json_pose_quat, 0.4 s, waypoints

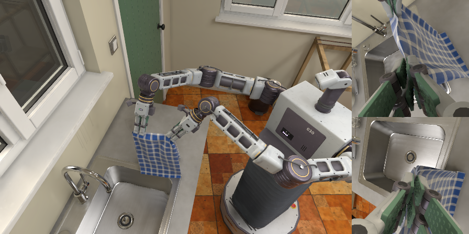R 756 -397 1212, 42 29 -86, -64 -58 -51, 4. L 644 -285 1223, 61 -24 -75, -69 -63 -36, 3. Camera 974 276 2090, -35 -56 -75, -85 52 1
{"right": {"position": [0.756, -0.397, 1.212], "rotation": [0.229, -0.877, 0.399, -0.138], "gripper": 0.004}, "left": {"position": [0.644, -0.285, 1.223], "rotation": [0.037, -0.831, 0.431, -0.351], "gripper": 0.003}}

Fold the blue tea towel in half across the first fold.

{"right": {"position": [0.823, -0.368, 1.247], "rotation": [0.274, -0.865, 0.386, -0.169], "gripper": 0.000}, "left": {"position": [0.706, -0.260, 1.257], "rotation": [0.076, -0.817, 0.429, -0.379], "gripper": 0.005}}
